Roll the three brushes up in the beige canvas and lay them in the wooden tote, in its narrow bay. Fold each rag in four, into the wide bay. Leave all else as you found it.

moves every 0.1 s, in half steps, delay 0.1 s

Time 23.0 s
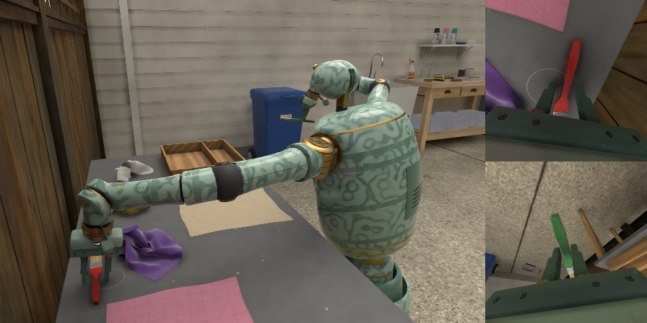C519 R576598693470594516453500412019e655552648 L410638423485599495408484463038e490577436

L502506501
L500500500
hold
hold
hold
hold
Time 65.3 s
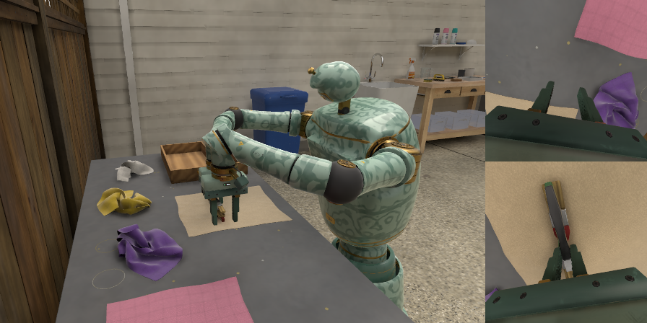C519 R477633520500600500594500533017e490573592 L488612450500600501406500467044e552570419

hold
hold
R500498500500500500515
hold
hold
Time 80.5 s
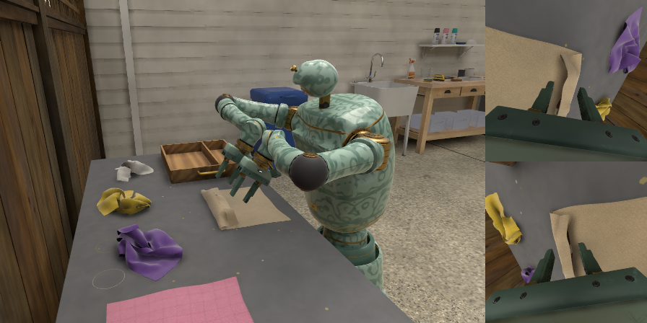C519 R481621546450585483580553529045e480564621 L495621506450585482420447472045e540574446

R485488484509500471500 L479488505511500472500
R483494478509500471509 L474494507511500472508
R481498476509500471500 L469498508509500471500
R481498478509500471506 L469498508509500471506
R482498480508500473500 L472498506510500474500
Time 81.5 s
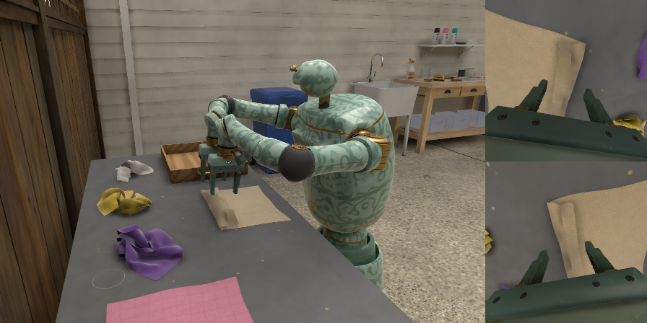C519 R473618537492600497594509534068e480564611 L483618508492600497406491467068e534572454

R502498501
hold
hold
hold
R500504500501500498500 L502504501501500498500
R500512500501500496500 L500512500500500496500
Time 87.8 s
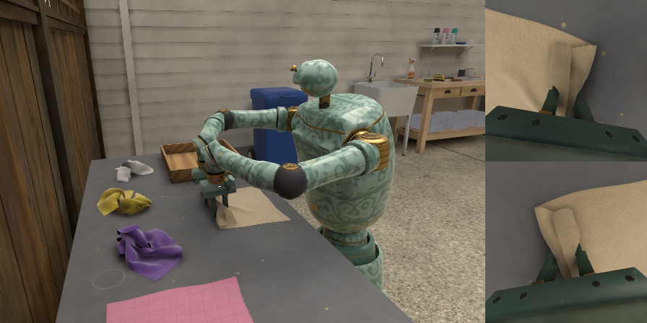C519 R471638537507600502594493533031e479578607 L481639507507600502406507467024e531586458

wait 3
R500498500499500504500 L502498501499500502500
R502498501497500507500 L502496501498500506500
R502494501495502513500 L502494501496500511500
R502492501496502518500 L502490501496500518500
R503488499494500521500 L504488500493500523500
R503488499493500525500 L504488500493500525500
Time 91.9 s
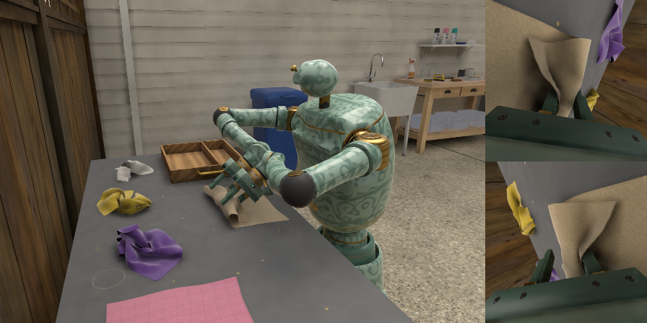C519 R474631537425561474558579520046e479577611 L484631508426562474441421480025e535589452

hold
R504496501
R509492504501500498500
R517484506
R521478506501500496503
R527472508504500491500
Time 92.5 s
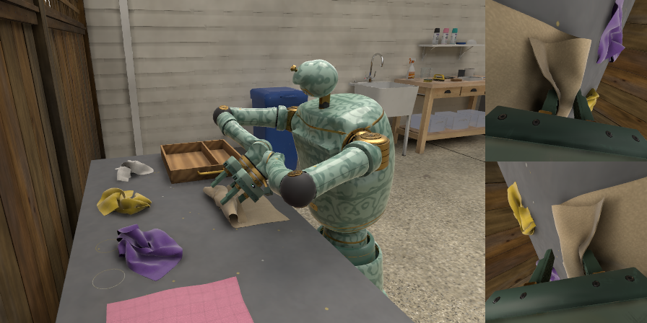C519 R476629538426562474559578520048e479575611 L484631508426562474441421480025e535589452

R529468509506500485503
R524466509508500478500
R519468507509500471504
R512474502510500467500
R504480500511500466503
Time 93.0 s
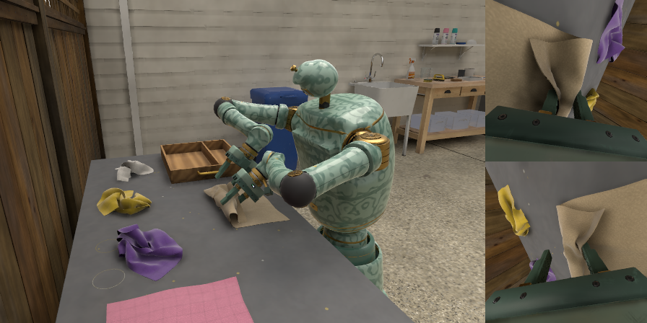C519 R482620541441578480574562526056e480565614 L484631508426562474441421480025e535589452

R496488499512500464500
R491494496512500464500
R489498496512500464500
R489498496511500466505
R486498497511500466500
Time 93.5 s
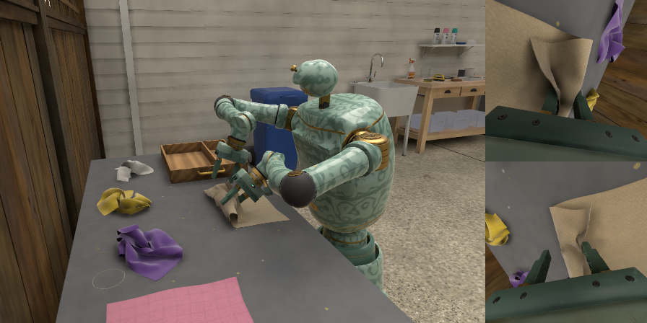C519 R480619540467594489588535531064e480565616 L484631508426562474441421480025e535589452

R486498497511500466500
R489500496511500466500
R491502496511500466500
R493506497511500466500
R493510497512502464500
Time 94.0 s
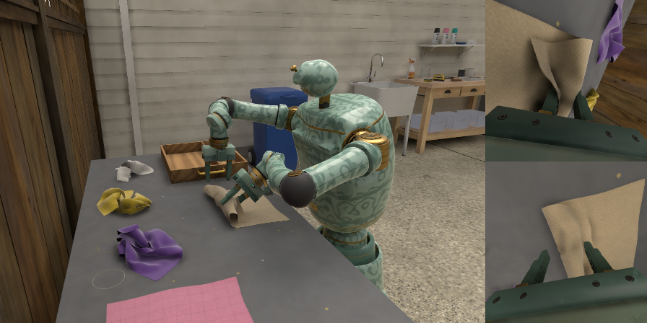C519 R477619539498600499594502533064e480566612 L484631508426562474441421480025e535589452

R493512497511500466500
R493512497511500466500
R498514499511500470500
R502520501510500474500
R507526503508500478500
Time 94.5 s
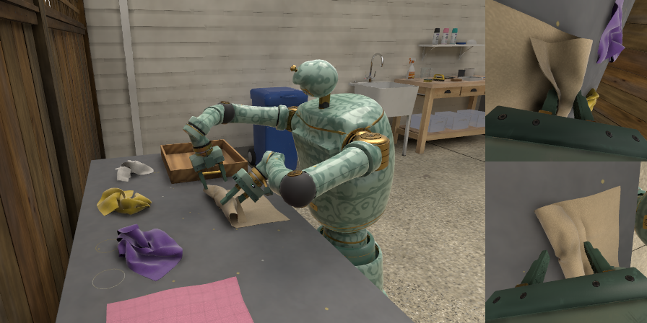C519 R475623538528595510590470532064e480569603 L484631508426562474441421480025e535589452

R511530504506500483500
R511530504505500487500
R511528504504500489500
R509520504503500493500
R507512503
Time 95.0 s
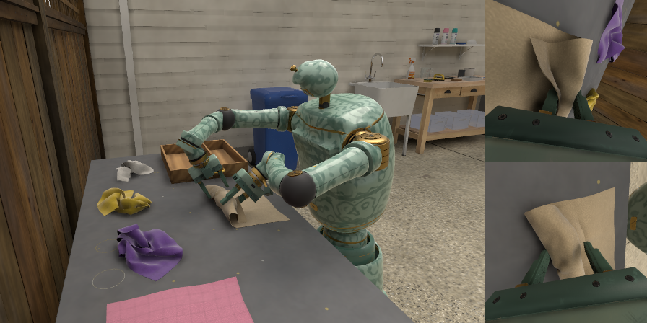C519 R478630539542589515584455530064e480575598 L484631508426562474441421480025e535589452

hold
hold
hold
R502500501500500500497
R502502501
R502504501
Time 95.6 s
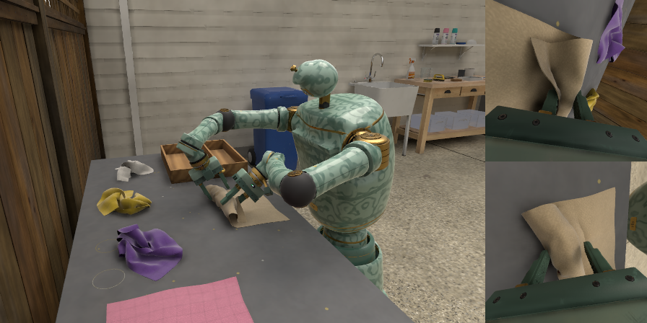C519 R478632539542589515584455530061e480576598 L484631508426562474441421480025e535589452

R504504501499502497497
R504504501
R502502501500500500497
R502500501
R502498501500500500497
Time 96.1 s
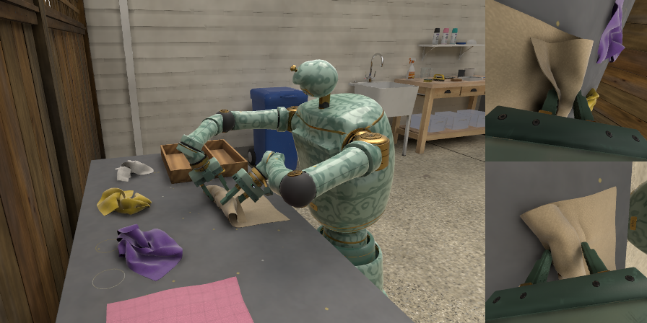C519 R478633539543589515584454529055e480577599 L484631508426562474441421480025e535589452

hold
R500498500500500500497
hold
R502498501500500500497
hold
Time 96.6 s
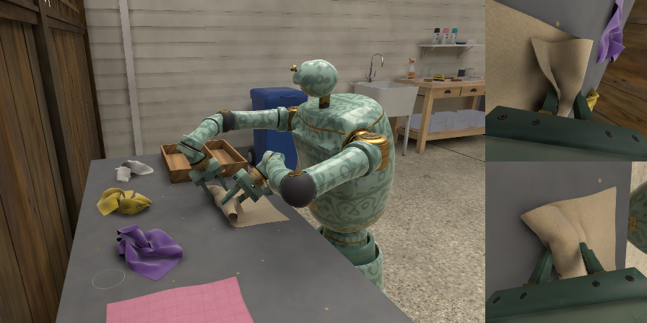C519 R478633539544589515584454529046e480577599 L484631508426562474441421480025e535589452

R502500501500500500497
hold
R502498501500500500497
R500498500
R500498500499500502497
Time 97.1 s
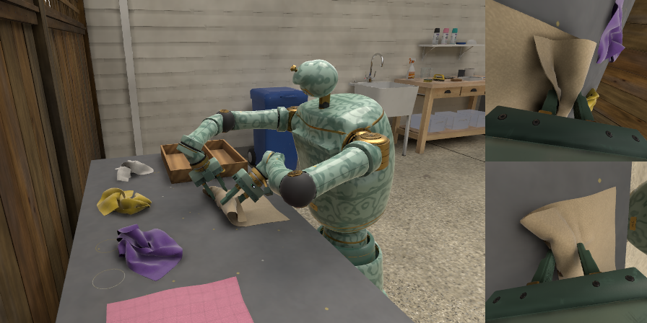C519 R479633539544589515584454529041e480577599 L484631508426562474441421480025e535589452

hold
R502498501500500500497
hold
R502500501500500500497
hold
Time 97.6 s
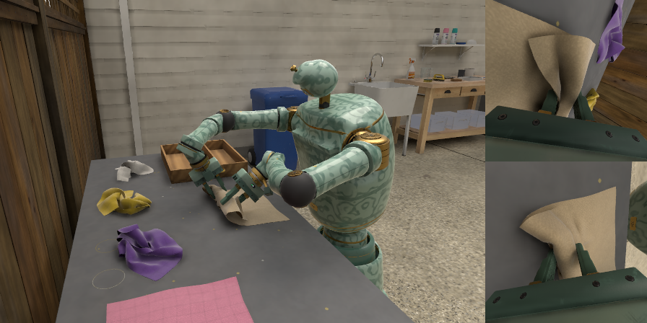C519 R479633539544589515584454529035e480577599 L484631508426562474442421480025e535589452

R500498500500500500497
R500498500
R500498500500500500497
hold
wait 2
L502498501499500502517
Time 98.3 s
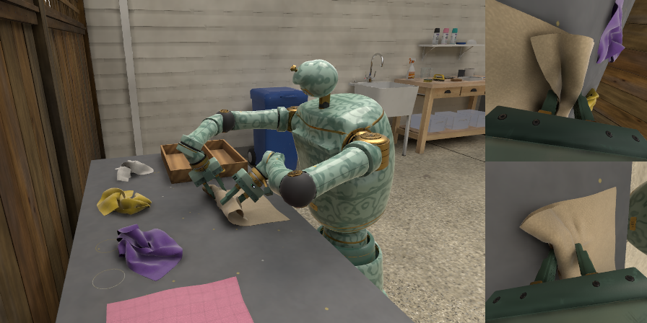C519 R478633539544589515584454530034e480577599 L484631508426562474442421480025e535589452

hold
R502500501499500502497 L502500501500500500500
R502500501499500502497
R502498501
R502498501500500500497 L500498500
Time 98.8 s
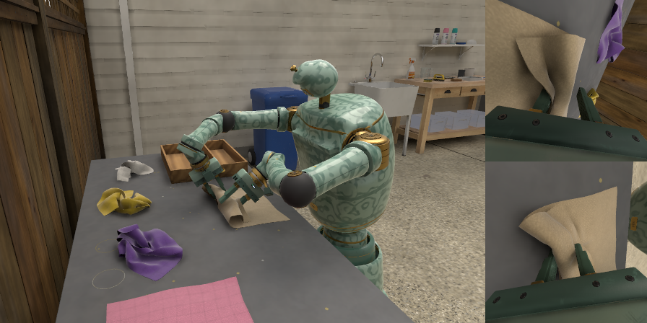C519 R478633539543589515584455530032e480577599 L484631508426562474442421480042e535589452

hold
hold
hold
hold
hold
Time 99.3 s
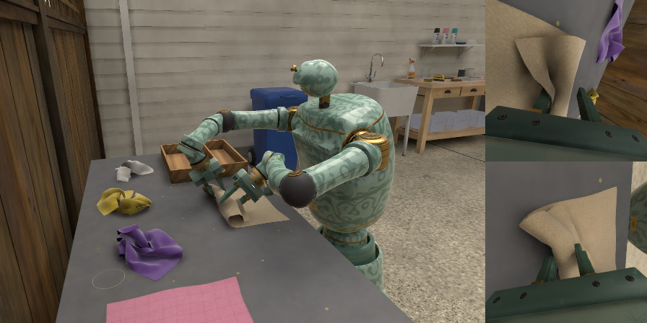C519 R479633539543589515584454529032e480577599 L484631508426562474442421480042e535589452

L506496500
L510492502
L518484504501500498500
L522478508502500494503
R500498500500500500497 L528472511504500491500
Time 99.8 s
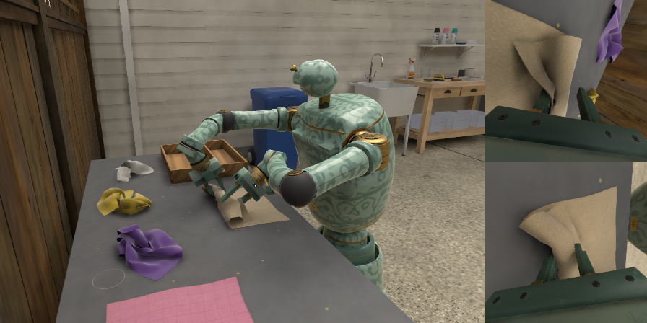C519 R479633539543589515584454530030e480577599 L486630509426562474441422480042e535588452

R500498500500500500497 L529468509506500485509
R502498501500500500497 L525466507507500477500
R502498501500500500497 L519468505509500471505
R502498501500500500497 L511474504511500466500
R500500500500500500497 L504482501512500464503
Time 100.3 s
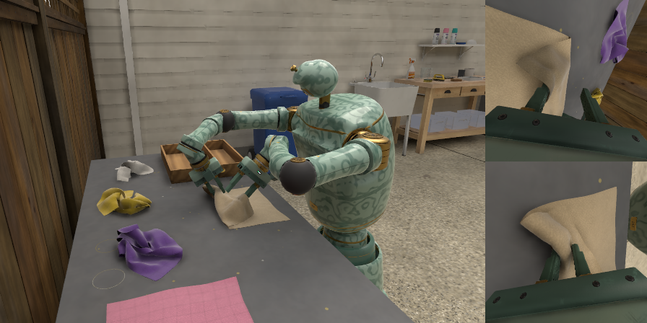C519 R478633539543589515584454530022e480577599 L492621511439576479428436475056e535577451

R500500500500500500497 L494490498512500464500
R502500501500500500497 L489496496512500464503
R502500501500500500497 L487498495512500464500
R500500500500500500497 L487498495512500464500e496506505
L488496498513500464500
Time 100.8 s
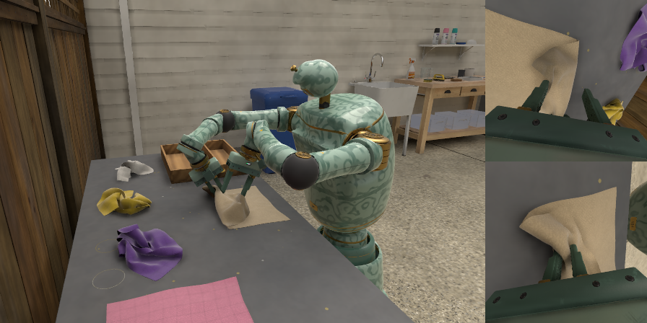C519 R478633539544589515584454530016e480577599 L490619510468594489411466469062e536576451

R502500501500500500497 L489498496513500464503
L489500496512500464500
R502502501499502502497 L489504496512500464500
L490508498511500466500
L493512497511500466500
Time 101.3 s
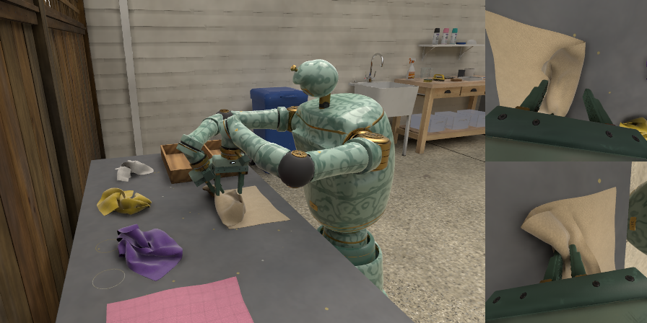C519 R479633539544589515584454529014e480577599 L487619509497600500406498467065e533576454

L494512498511500466500
L494514498511500466500
L498518499509500469500
L502522501507500475500
L510528502505500481500
